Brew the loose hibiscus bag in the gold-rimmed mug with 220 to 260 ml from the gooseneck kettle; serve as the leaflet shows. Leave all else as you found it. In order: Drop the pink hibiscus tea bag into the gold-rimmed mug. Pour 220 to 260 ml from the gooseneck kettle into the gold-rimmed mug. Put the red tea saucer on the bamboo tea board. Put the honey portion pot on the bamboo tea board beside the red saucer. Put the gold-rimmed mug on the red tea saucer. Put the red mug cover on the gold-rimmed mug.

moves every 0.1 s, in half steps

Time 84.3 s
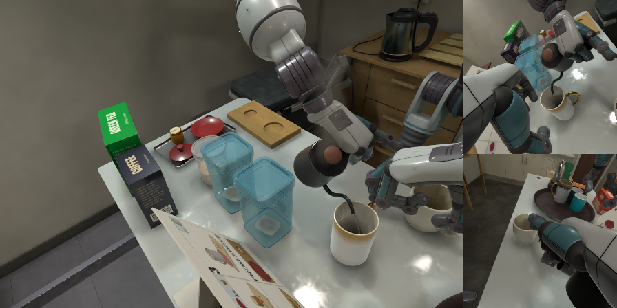C540 R562624381527595516537505407000t586617597i531548582m507553568e509525495 L563602323500600500583500444035t523480640i523404641m508446593e692573296

hold
hold
hold
hold
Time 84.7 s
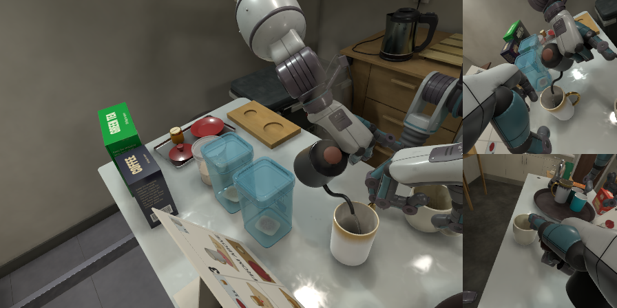C540 R562624381527595516537505407000t586617597i531548582m507553568e509525495 L563602323500600500583500444035t523480640i523404641m508446593e692573296

hold
L500498500
hold
hold
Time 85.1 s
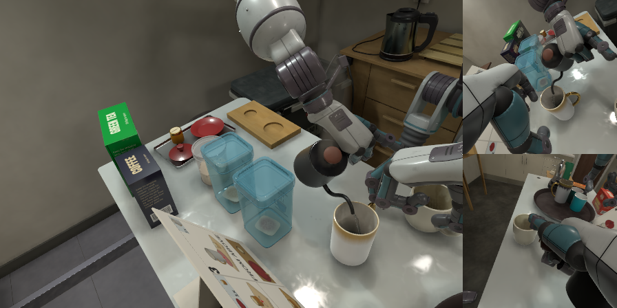C540 R562624381527595516537505407000t586617597i531548582m507553568e509525495 L563602323500600500583500444035t523480640i523404641m508446593e692573296

hold
hold
hold
hold
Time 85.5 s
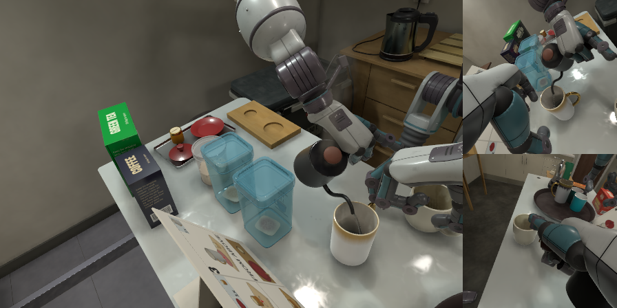C540 R562624381527595516537505407000t586617597i531548582m507553568e509525495 L563602323500600500583500444035t523480640i523404641m508446593e692573296

hold
hold
R500496500
R500496500501500504500
